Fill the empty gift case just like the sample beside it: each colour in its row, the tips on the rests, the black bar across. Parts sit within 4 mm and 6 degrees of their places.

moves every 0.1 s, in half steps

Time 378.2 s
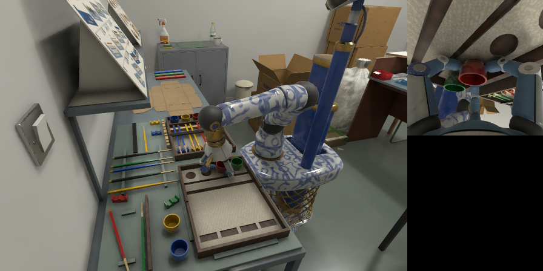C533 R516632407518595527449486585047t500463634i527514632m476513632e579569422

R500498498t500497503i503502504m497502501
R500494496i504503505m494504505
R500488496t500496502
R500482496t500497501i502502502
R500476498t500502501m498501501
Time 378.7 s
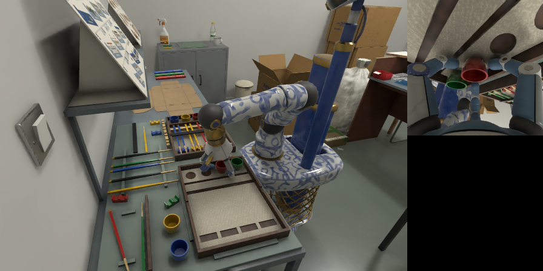C533 R516630406518595527449485585057t500460637i530517637m470517637e579569422

R498472500t500505500
R498472500t500505499
R500476500t500502500
R500486500
hold
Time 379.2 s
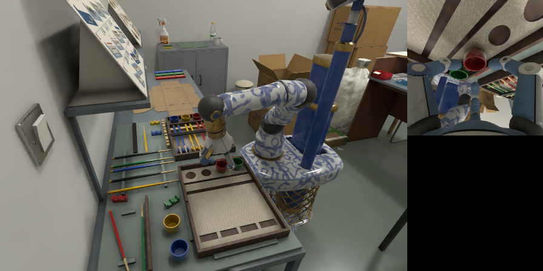C533 R516623405517595527449485585055t500464637i531517637m470517637e578568424

hold
hold
R494488506500502502500t500499502i503502503m497502503
R484476512502504506500t500494508i507505510m492505510
R468470526504506510500t500489509i512507509m488507509
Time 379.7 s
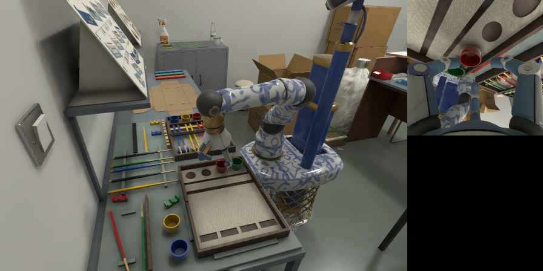C533 R513620407515595528452483586066t500460642i536521643m464521643e577567424

R452472538508508512500t500485506i514508506m486508506
R432474553510510518500t500485503i512507502m488507502
R419476563512512524500
R413480571512514526500t500494500e468514492
R409484575512516528500t500497500
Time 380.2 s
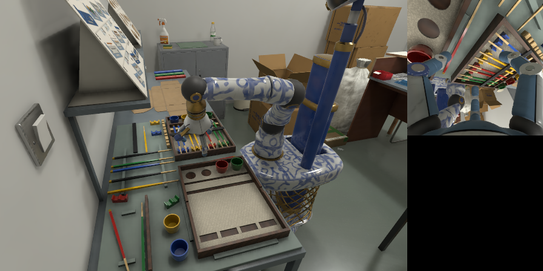C533 R492613424501593536467467588098t500443647i550529647m450529647e569568424

R407490577512514530500
R407496577512512530500
R411502575510512530500
R421510571510510528500
R436520561508506522500
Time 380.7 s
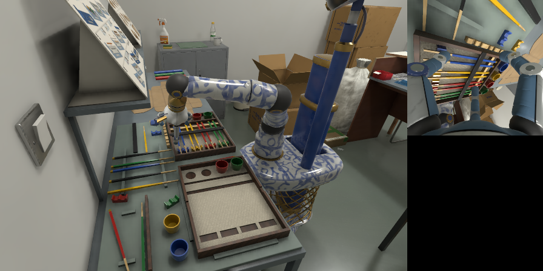C533 R468614444482587545488452587100t500442647i550529647m450529647e559572423

R452526546506504518500
R470528528504502512500
R484526516502502508500e498516486
R494522506
R498512502
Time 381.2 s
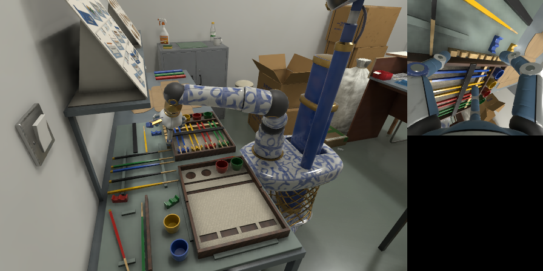C533 R461620450477585548494450586100t500442647i550529647m450529647e556576421

R500506500
hold
hold
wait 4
R500504500500498500500
R500512500500496500500
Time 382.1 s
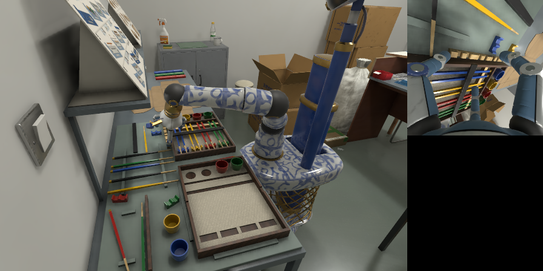C533 R461621450476585548493450586100t500442647i550529647m450529647e557576420

R502516500
R500518500
R500514500
R500510500
hold
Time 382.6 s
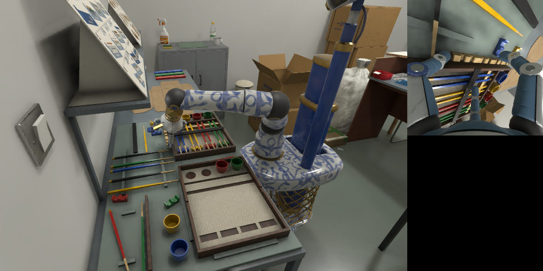C533 R461625450476585547492450586100t500442647i550529647m450529647e557577420

hold
hold
R498500512
R494500524
R490500534
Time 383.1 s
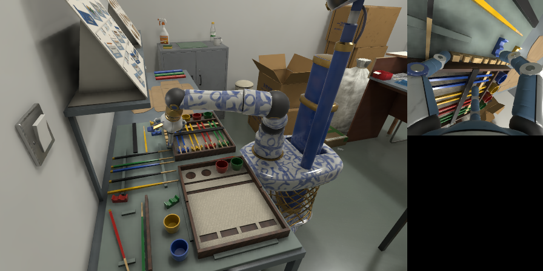C533 R461625452476585547492450586100t500442647i550529647m450529647e557576420

R490500538
R490500542
R488500544
R488500546
R488500546
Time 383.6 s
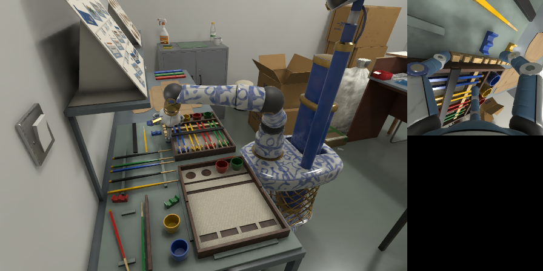C533 R457625464476585547492450586100t500442647i550529647m450529647e553574424

R488500544
R488500540
R490500536t500501499
R492500528
R496500516
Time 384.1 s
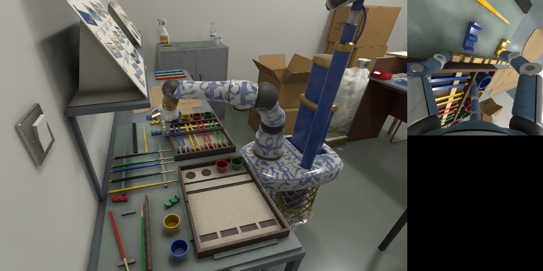C533 R454625474476585547492450586099t500442646i550529647m450529647e549572428

R500498504
R502492498t500500501
R502486494
R500480494
R500478498
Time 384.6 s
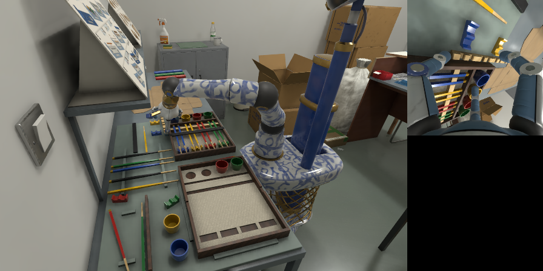C533 R455623474476585547492450586099t500442647i550529647m450529647e549572428

R500484500
R500492500
hold
R500498500
hold
hold
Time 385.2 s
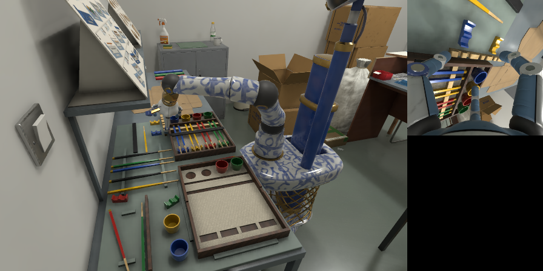C533 R455620474476585547492450586099t500442647i550529647m450529647e549571429

R498494502498502502500t500502500i498499500m502499500
R496488504496506504500t500508500i493496500m507496500
R494488506492510506500t500511500i490494500m510494500
R490490506488512510500t500510500i490494500m510494500
R488490510486516512500i490494495m510494495e490498508
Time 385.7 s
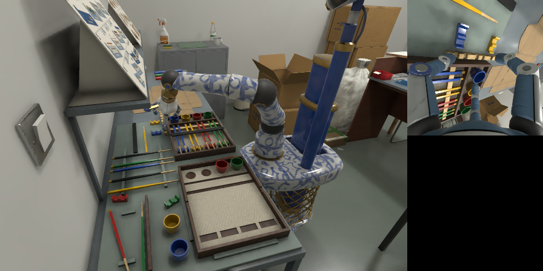C533 R453618475474586544501455589080t500452647i541524647m458524647e548570430

R486490512482520514500t500508494i490494490m510494490e486498510
R482492514478526516500t500510490i489494487m511494487
R480492518474530518500t500511488i490494490m510494490
R478496518472532520500t500512491i490494495m510494495
R478498520470534520500t500509495i491495498m509495498
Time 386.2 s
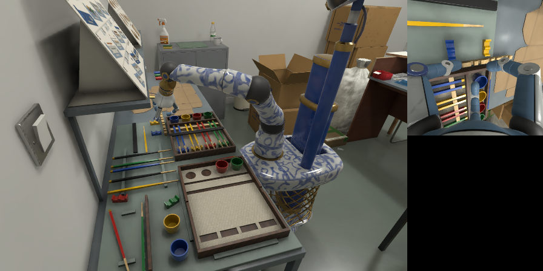C533 R448616479470590531529477593045t500467635i526515633m474515633e543569435

R476500520468534518500i495497499m505497499
R476502520468534518500t500504499i496498500m504498500
R476504518468536516500t500505499i498499500
R478506518466536514500t500502500i498499500m502499500
R476508520466534514500t500500499i496497498m505497498
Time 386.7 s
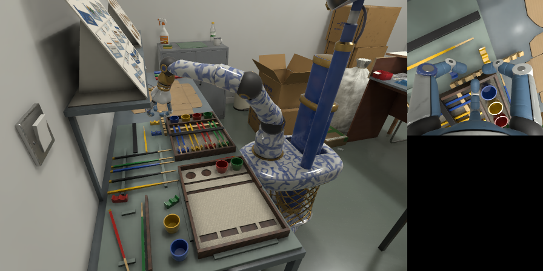C533 R441617483464592514560512579030t500476633i519511633m481511633e538567442

R478510520466534512500t500502500i499500500m501500500
R478514518466536510500t500502499i498499499m502499499
R478518518466534508500t500504499i497498498m503498498
R480520516470530506500t500502500i501501500m498501500
R482520516472528506500i502501501m498501501
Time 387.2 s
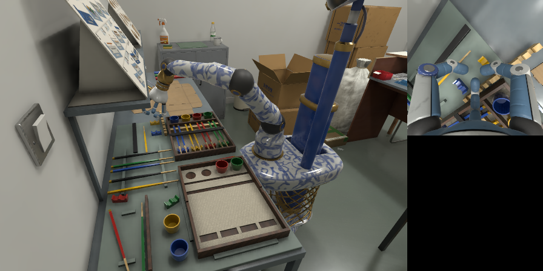C533 R435622488458591498579538548023t500478632i516509631m484509631e531567449

R484520512476524506500
R488522510480518504500e484508510
R490522508484514502500
R492520506488512502500
R496516506492508500500
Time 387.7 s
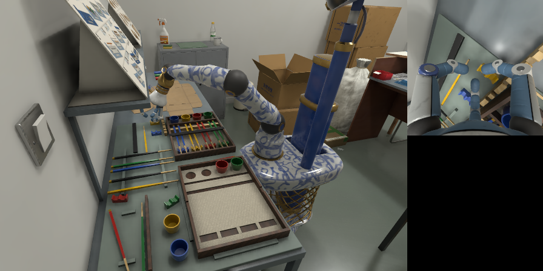C533 R431627491454588489584547525027t500479632i518511633m482511633e527569453

R498514502
R500510500498500500500
R500506500
hold
hold
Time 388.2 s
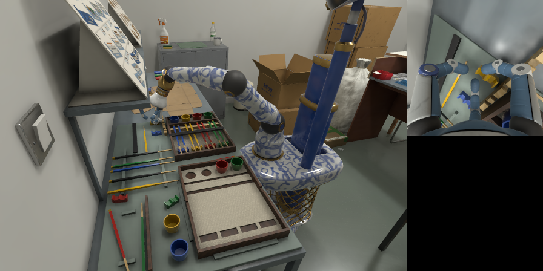C533 R431630491454588487585548523027t500479632i518511633m482511633e527570453

R502500500
hold
hold
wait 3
R500506500
R498512500
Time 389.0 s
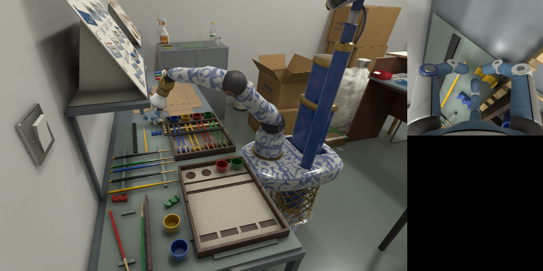C533 R431631491454588487585548523027t500479632i518511633m482511633e527570453

R498518500
R500520500
R502516500
R502510500
R500504500
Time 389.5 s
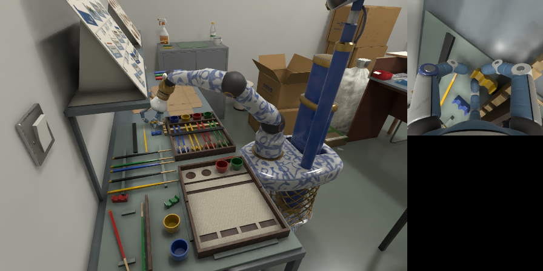C533 R431635491454588487585548523026t500479632i518510632m482510632e526570453

R500502500502500500500
hold
hold
Rt500505500i496498500m504498500
hold
Rt500505500i496498500
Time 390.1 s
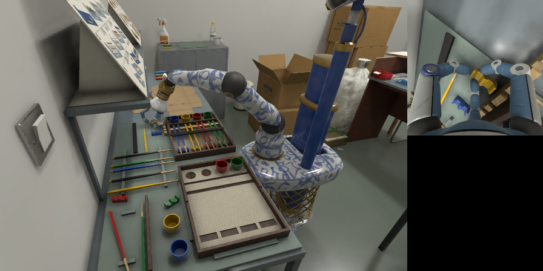C533 R431635491454588488585547524021t500482632i516509632m484509632e526571452

Rt500500499i498500499m501500499
Rt500500499i497499498m503499498
hold
Rt500502499i496498498m505498498
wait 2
Rt500501500
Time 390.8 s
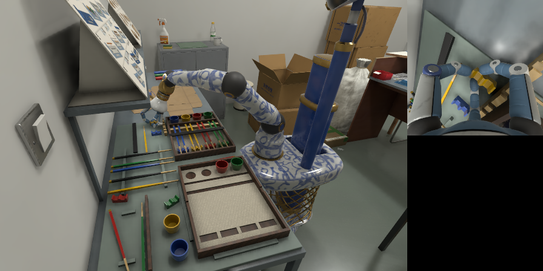C533 R431635491454588488585547524018t500484631i516508632m484508632e526571452

Ri495499498
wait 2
R500488500
R502474496500498500500
R510470482506488498500
R522472468512478496500e522490482
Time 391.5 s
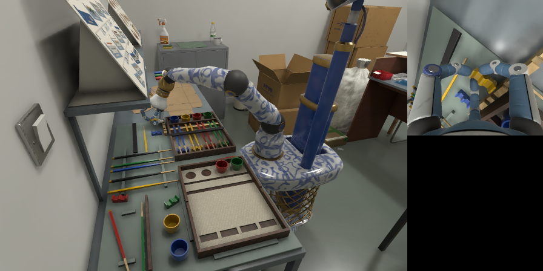C533 R433630488456589488584546530018t500484631i516508632m484507632e528569452

R536472448518466492500e534486472
R549476428524454490500e546482468
R559480412526442488500e556480466
R567484401528434484500e558482466
R571488397528430482500e558484470
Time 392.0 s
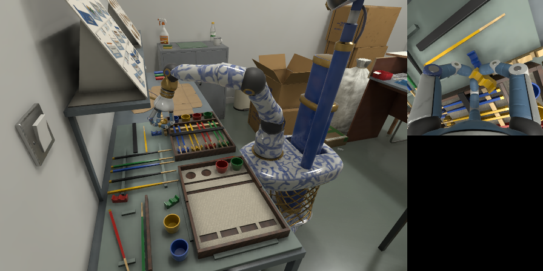C533 R449625466471595492559525576018t500484631i516508632m484507632e541564443

R573490395524428482500e554486476
R573494395520426480500
R573496395518426480500
R571498395514426480500
R571498395512426478500
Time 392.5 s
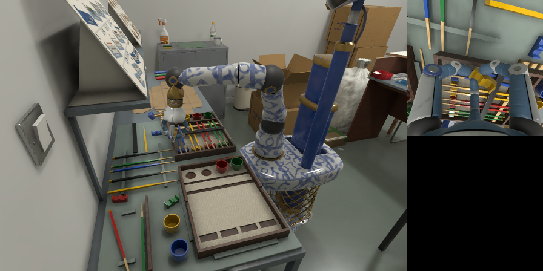C533 R469623438491600497498503600018t500484631i516507632m484507632e555561438

R573500395508424478500e520502486
R573502395504424476500
R573504395500426476500
R573504397498426476500
R573504397494426476500m505500498
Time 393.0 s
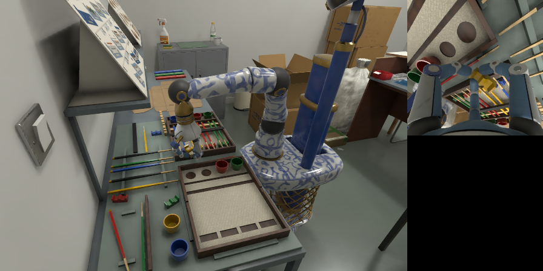C533 R490624410513599502434507574018t500484631i516507632m484507632e559562435

R573506395492426474500
R573508395488426474500e488530468
R573510395484428472500
R571512397482432472500
R567512403480436474500
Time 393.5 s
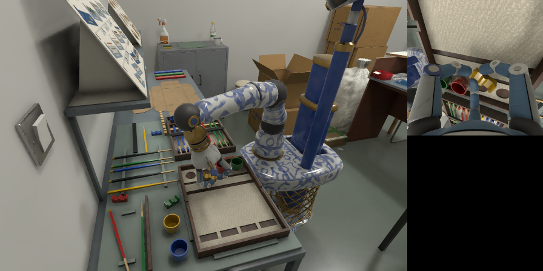C533 R511627382533594507407532515018t500485631i516508632m485508632e556569427

R559512418480444476500
R547512434482456480500
R534512452486468484500
R524512466490478488500i495500497
R514510480494488494500
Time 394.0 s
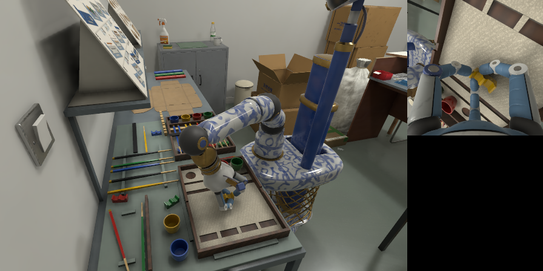C533 R522630368544589509413545479018t500485631i516508632m485508632e551579421

R508506490496494496500m505499497
Ri495499498m504499498
hold
R500500500
hold
hold
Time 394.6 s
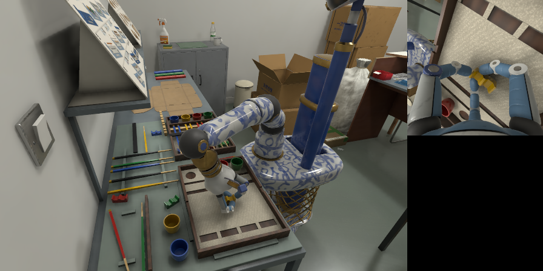C533 R522631367545589509414546478018t500485631i516508632m484508632e550580420

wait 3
R500502500500502502500
R502506500
R502508500
R500508500
R500508500
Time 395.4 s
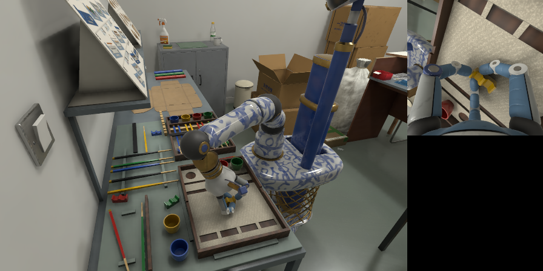C533 R523632367544589508413545478018t500485631i516508632m484508632e551579420

R500506500500500502500
hold
hold
Ri497499498m503500498
Ri499500500m501500500
Rt500499500i501500500m499500500
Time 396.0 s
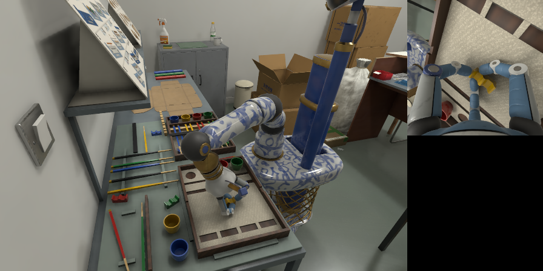C533 R523633367543590508413544478018t500484631i516508632m484507632e552579420

Rt500498500i501501500m499501500
Rt500497500i502501500m498501500
Rt500497500i503502500m497502500
Rt500497500i503502500m497502500
Rm497503501
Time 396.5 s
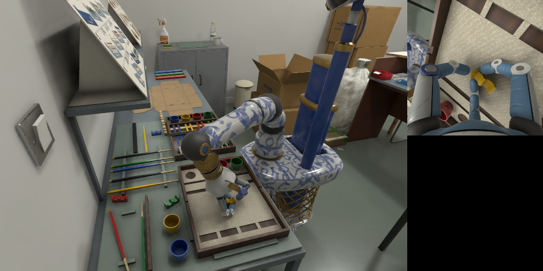C533 R523633367543590508413544478025t500480631i519509632m482509632e552579420

Ri502502500m497502501
Rm497502501
hold
Ri501501501m498502501
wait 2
R500496500m498502502
R500490500
R500484502m500501501
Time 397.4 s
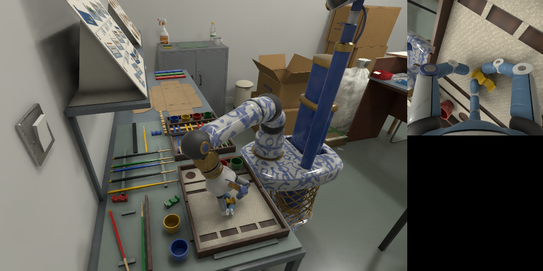C533 R523631367543590508413544478029t500480631i520511633m479511633e551579420

R500480502t500499501i499500500m502500500
R500480500
R500484500t500499501m502500499
R500492500
hold
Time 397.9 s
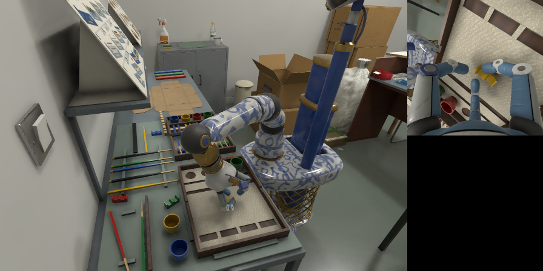C533 R523628367543590508413544478028t500479632i520511633m481511633e551579421

hold
R500492500498494500500t500496500i502502500m497501500
R500486500492486502500
R498488500486474506500
R498490500482464508500m499501500e520486502
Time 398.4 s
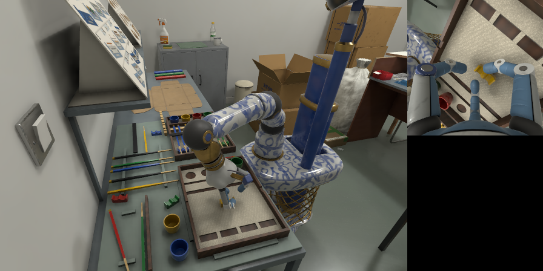C533 R522625367540592508416539463034t500475632i521512633m478512633e551577422

R498492498478452512500
R496494498474442514500
R494496498474434516500
R494498498476430518500
R494500496480428518500
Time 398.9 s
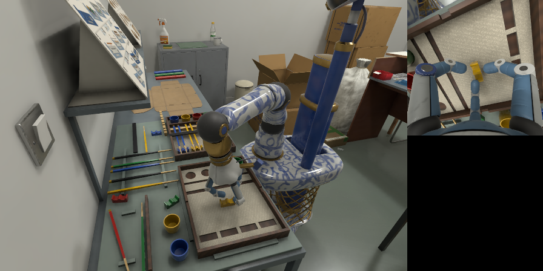C533 R520625366522597504450515415034t500475632i521513633m478513633e558571425

R494500496482428518500
R494502496484430518500
R496504498488432518500
R496508498492440516500e524484512
R496508498494452514500
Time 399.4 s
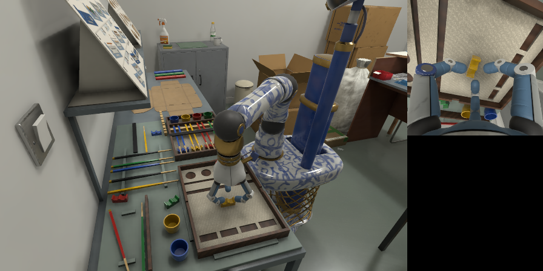C533 R518626365505600501509501400034t500475632i521513633m478513633e564565429

R498508498496466510500
R498508498498476508500
R500510500500486506500
R500510500500494502500
hold
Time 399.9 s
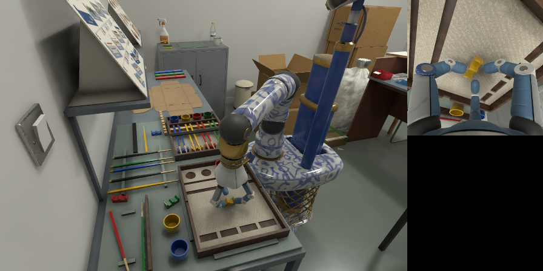C533 R518629364500600500525500403034t500475632i521513633m478513633e566563430

hold
hold
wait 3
R500504498498502500500
R500510496498504500500
R500514498
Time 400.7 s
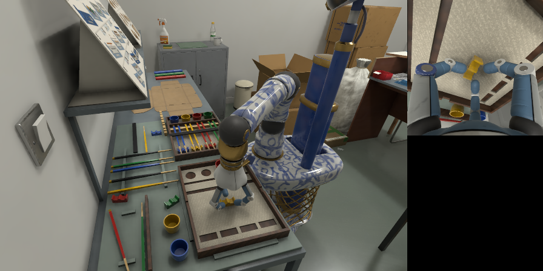C533 R518630364499600499523500403034t500475632i521513633m478513633e566564430

R500518500
R500514500
R500508500
R500504500
hold
